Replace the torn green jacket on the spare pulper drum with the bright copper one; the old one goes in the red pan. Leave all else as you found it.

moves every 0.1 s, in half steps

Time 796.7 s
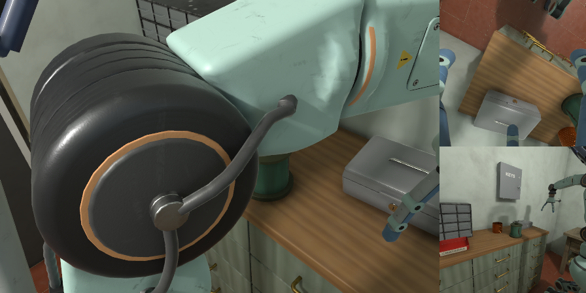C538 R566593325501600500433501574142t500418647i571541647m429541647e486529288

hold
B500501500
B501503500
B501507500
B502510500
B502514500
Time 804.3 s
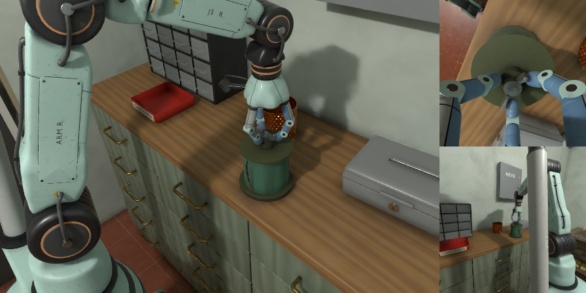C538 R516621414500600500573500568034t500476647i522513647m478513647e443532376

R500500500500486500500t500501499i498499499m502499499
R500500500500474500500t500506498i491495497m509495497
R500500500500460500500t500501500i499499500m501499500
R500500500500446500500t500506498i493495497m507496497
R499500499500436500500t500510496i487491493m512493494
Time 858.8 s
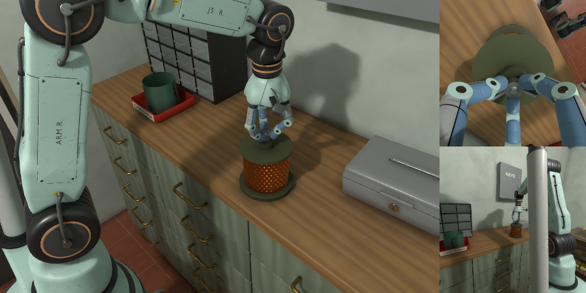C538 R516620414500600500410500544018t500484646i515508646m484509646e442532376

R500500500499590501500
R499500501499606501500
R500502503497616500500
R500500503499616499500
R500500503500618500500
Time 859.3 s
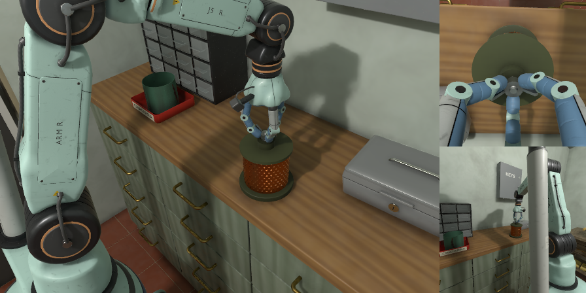C538 R516620414500600500487500599018t500484646i516507646m485509646e442532376

R499502501500614500500
R501500501500590500500i488497494m507495496
R501500501500566500500
R501500501500534500500
R501500501500512500500
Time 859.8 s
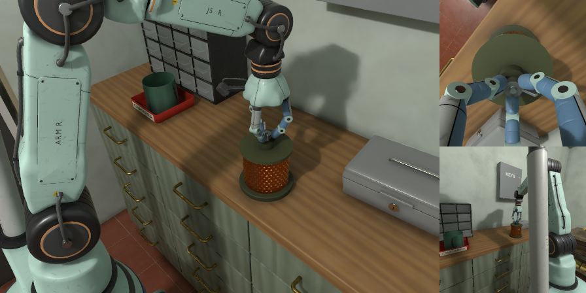C538 R516620414500600500556500583018t500483646i516507646m485508646e442532376

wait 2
Rt500506498i491497496m506496497
Rt500502499i497499499m502499499
Rt500499500i501501500m499501500
Rt500497500i503502500m497502500
Rt500495500i504503500m496503500
Rt500482500i515510500m486509500
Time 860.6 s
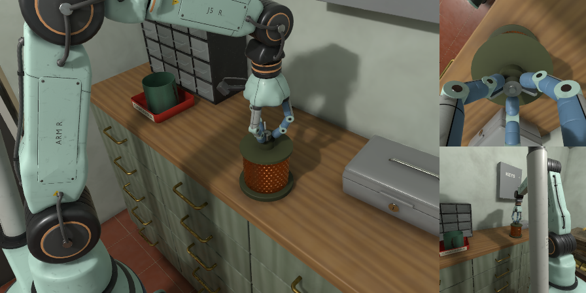C538 R516620414500600500557500582027t500479646i519509646m481511646e442532376

Rt500479500i518513500m484509501
Rt500485500i513510500
Ri506505500m493504500
hold
hold
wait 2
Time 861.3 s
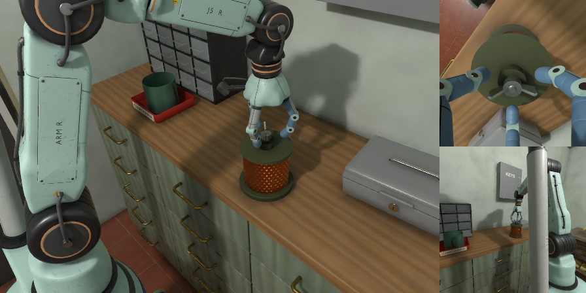C538 R516620414500600500557500582062t500461647i534520646m467519646e442532376

R501498504
R501494510
R498488521500498500500
R496484534500496500500
R495490547500494500500
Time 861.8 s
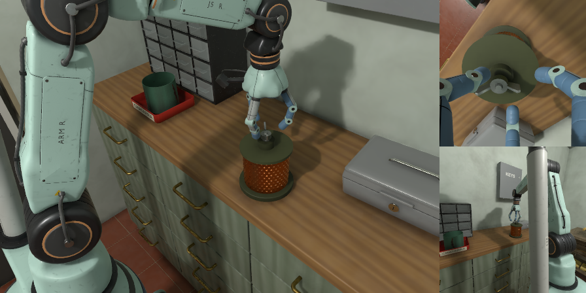C538 R516618420500600500556500583062t500461647i534520646m467519646e443532377

R496496554500490500500
R516500549500490500500
R537502536501490501500
R549502511501492501500
R551500487500492500500
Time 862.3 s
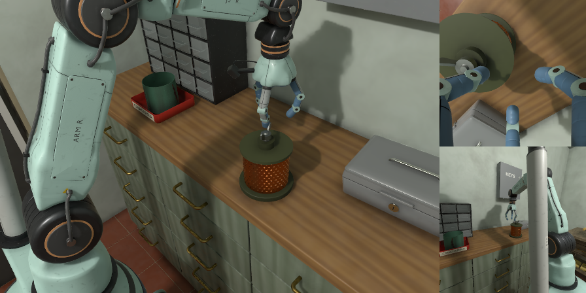C538 R523618428499600500548500588063t500460647i534520646m467519646e451536383

R538500464501490499500
R517502451501490499500t500501500
R489502447500490500500
R464500457500490500500t500499500
R448500477499490499500
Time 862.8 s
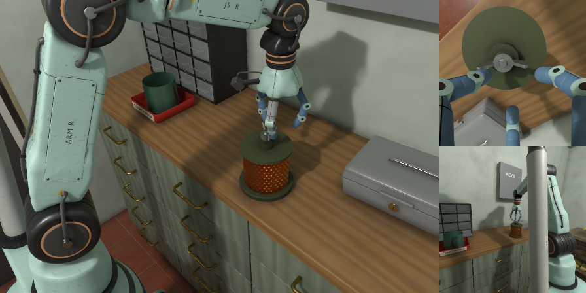C538 R522618417500600500540500592060t500463646i534520646m467519646e448534379

R441500501499490499500t500497500
R450500528500492500500
R466500549500492500500
R494500555499490501500
R517500553500490503500t500501500
